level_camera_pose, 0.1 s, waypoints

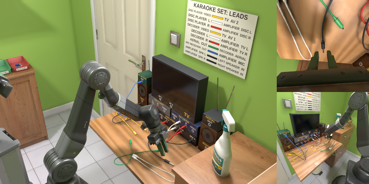R 127 958 1062, 35 90 -27, 61 0 79, 23. Base. Camera 1822, 0 49 87, 100 1 0
R532740515535590473561500579023 B500500500

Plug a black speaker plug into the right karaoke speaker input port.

R535750514533590472564500577023
